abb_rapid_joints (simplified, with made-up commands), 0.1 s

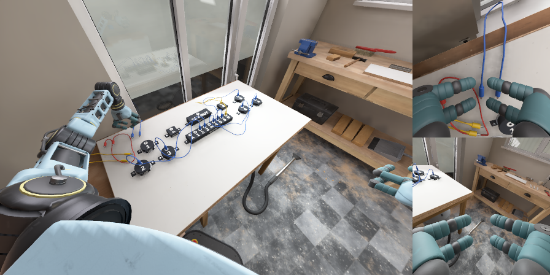R joints -10 19 32 135 39 -64 64, 491 -395 233, 93 0 -36, 11 -96 27, 25, tips 19 -21 109, 19 21 109, -19 21 109, -19 -21 109. L joints 37 59 -17 51 56 -93 104, 447 610 57, -1 0 -100, 62 -78 0, 15, tips 19 15 109, 19 -15 109, -19 -16 109, -19 16 109. Torso joints 695. Base. Head 22 50. Camera 121 27 591, 60 25 -76, 38 -92 0
T_ROB_R: MoveAbsJ [-10.0,18.5,31.8,134.9,39.3,-64.2,64.4], v10, fine, tool0;
T_ROB_R: g_MoveTo 25.5;
T_ROB_R: Set_thumb [18.6,-21.1,109.1];
T_ROB_R: Set_index [18.6,20.6,109.5];
T_ROB_R: Set_middle [-18.6,21.1,109.2];
T_ROB_R: Set_ring [-18.6,-20.8,109.0];
T_ROB_L: MoveAbsJ [37.1,58.6,-16.8,51.4,55.9,-92.6,104.2], v10, fine, tool0;
T_ROB_L: g_MoveTo 14.7;
T_ROB_L: Set_thumb [18.5,15.4,109.0];
T_ROB_L: Set_index [18.6,-15.4,108.7];
T_ROB_L: Set_middle [-18.6,-15.7,108.9];
T_ROB_L: Set_ring [-18.6,15.6,109.1];
Set_torso [695.0];
Set_base [0.0,0.0,0.0];
Set_head [22.5,49.9];

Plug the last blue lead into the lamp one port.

T_ROB_R: Set_thumb [18.6,-20.9,109.1];
T_ROB_R: Set_index [18.6,20.6,109.4];
T_ROB_R: Set_middle [-18.6,21.2,109.1];
T_ROB_R: Set_ring [-18.6,-20.9,108.9];
T_ROB_L: MoveAbsJ [36.5,58.4,-16.7,51.8,55.6,-91.9,104.3], v30, fine, tool0;
T_ROB_L: g_MoveTo 14.5;
T_ROB_L: Set_thumb [18.5,15.6,109.1];
T_ROB_L: Set_index [18.6,-15.7,108.9];
T_ROB_L: Set_middle [-18.6,-15.9,108.5];
T_ROB_L: Set_ring [-18.6,15.7,108.7];
Set_base [0.1,0.0,0.0];
